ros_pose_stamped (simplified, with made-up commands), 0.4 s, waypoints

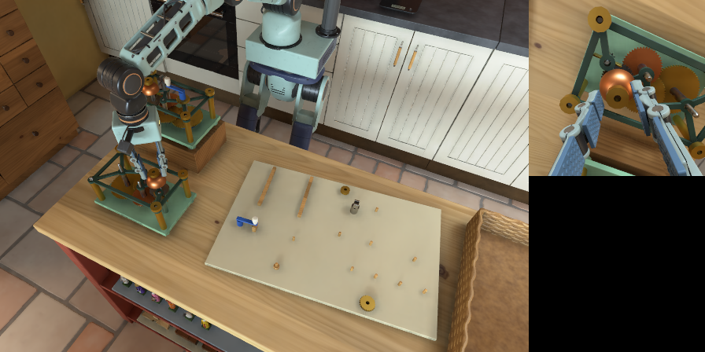R 693 -66 986, 0 0 -100, 61 -79 0, 38. Base. Camera 1120 446 1703, -58 -26 -77, -43 90 1
pose: {position: {x: 0.6932, y: -0.0665, z: 0.9863}, orientation: {x: 0.947, y: 0.321, z: 0.000, w: 0.001}}
gripper: {position: 0.0378}
base: {forward: 0.0000, left: 0.0000, turn_left: 0.000}

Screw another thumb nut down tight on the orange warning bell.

pose: {position: {x: 0.6933, y: -0.0676, z: 0.9869}, orientation: {x: 0.707, y: 0.707, z: 0.000, w: 0.001}}
gripper: {position: 0.0383}
base: {forward: 0.0000, left: -0.0001, turn_left: 0.000}
